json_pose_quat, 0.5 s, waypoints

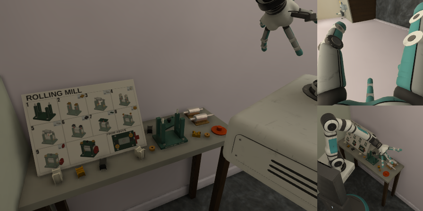R 325 -412 1298, -3 -87 -50, 90 20 -39, 158, tips 0 -90 147, 113 -37 129, 53 73 147, -53 73 147, -113 -37 129. Base. Camera 52 426 1364, 68 -57 -46, -64 -77 0
{"arm": {"position": [0.325, -0.412, 1.298], "rotation": [0.254, 0.463, 0.732, -0.430], "gripper": 0.158, "thumb": [0.000, -0.090, 0.147], "index": [0.113, -0.037, 0.129], "middle": [0.053, 0.073, 0.147], "ring": [-0.053, 0.073, 0.147], "little": [-0.113, -0.037, 0.129]}, "base": [0.000, 0.000, 0.000]}

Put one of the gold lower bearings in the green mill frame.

{"arm": {"position": [0.326, -0.408, 1.299], "rotation": [0.255, 0.462, 0.732, -0.432]}, "base": [0.007, 0.022, 0.000]}
